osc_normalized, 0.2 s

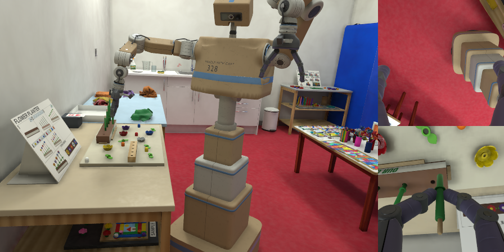R 420 -485 180, 10 -17 -98, 86 51 0, 5, tips 0 -13 146, 0 10 147. L 416 380 473, 0 0 -100, 0 -100 0, 126, tips 0 75 146, 0 -74 147. Base. Camera 1491 641 562, -83 -49 -27, -53 85 5

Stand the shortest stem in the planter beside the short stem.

[0.043, -0.225, -0.110, 0.003, 0.008, -0.092, 1.00, 0.000, 0.000, 0.000, 0.000, 0.000, 0.000, 0.001, -0.003, 0.000, 0.000, 0.000, 0.000, -1.00, 0.000, 0.000, 0.000, 0.000, 0.000, 0.000, 0.000, 0.000, 0.000]
